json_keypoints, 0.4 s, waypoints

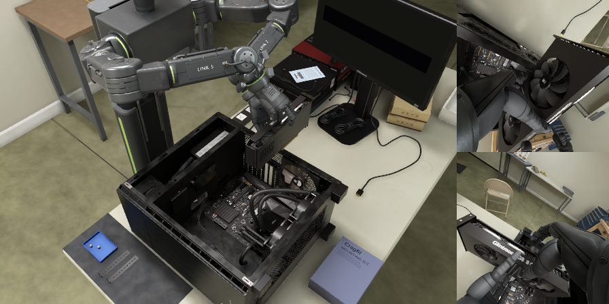R 594 7 429, 0 23 -97, 100 0 0, 60, tips 13 3 105, 20 75 106, 5 75 106, -8 34 55, -17 33 50. L 582 29 366, 98 -22 0, 0 -1 100, 81, tips 12 8 103, 17 -99 98, 3 -97 101, -11 -97 99, -24 -91 83. Base. Camera 1055 -692 1169, -47 49 -73, 74 67 -2
{"right": {"points": [594.4, -19.9, 546.0, 554.2, 7.1, 429.2, 634.1, 7.3, 429.0], "thumb": [12.6, 2.8, 104.6], "index": [20.0, 75.3, 105.7], "middle": [5.3, 75.2, 105.5], "ring": [-8.4, 33.8, 55.3], "little": [-17.5, 32.5, 49.9]}, "left": {"points": [465.4, 55.5, 366.1, 582.6, 28.6, 415.8, 582.3, 29.4, 315.3], "thumb": [12.0, 7.6, 103.2], "index": [17.2, -98.8, 98.1], "middle": [3.3, -97.3, 101.4], "ring": [-11.0, -97.2, 98.5], "little": [-23.6, -91.3, 83.2]}, "base": [0.0, 0.0, 0.000]}

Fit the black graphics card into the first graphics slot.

{"right": {"points": [593.1, -11.6, 508.4, 553.1, 15.5, 391.6, 632.6, 15.6, 391.4], "thumb": [12.8, 2.7, 104.6], "index": [20.1, 75.2, 105.7], "middle": [5.3, 75.4, 105.6], "ring": [-8.0, 33.8, 55.3], "little": [-17.2, 32.5, 49.9]}, "left": {"points": [464.9, 55.4, 367.5, 581.9, 28.5, 416.8, 582.0, 29.1, 318.2], "thumb": [10.4, -16.6, 106.1], "index": [17.3, -85.2, 103.3], "middle": [4.1, -81.5, 103.6], "ring": [-10.8, -84.4, 102.7], "little": [-23.6, -91.3, 83.1]}}
